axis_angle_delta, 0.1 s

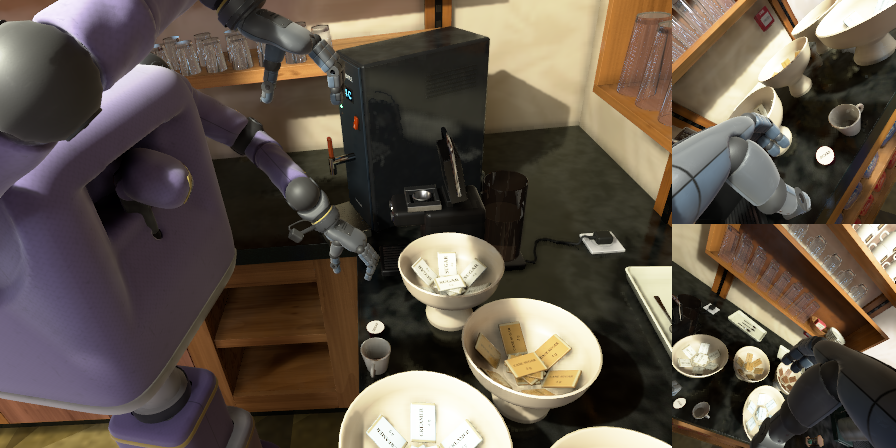R 408 71 1518, 0 0 -100, 100 0 0, 83, tips 17 -11 104, 26 92 107, 7 92 107. L 399 251 1059, 0 1 -100, -100 9 0, 58, tips 17 -4 106, 26 -77 107, 7 -77 107. Camera 626 -542 1728, -25 80 -55, 97 23 -11

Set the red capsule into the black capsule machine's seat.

right position: 0.0 0.0 0.0; rotation: 0.74 -0.67 0.04 0.1
left position: 1.6 -2.1 -4.2; rotation: 0.37 -0.52 -0.76 0.7; gripper: 5.8; thumb: 0.0 0.1 0.0; index: 0.0 -0.1 0.0; middle: 0.0 -0.1 0.0
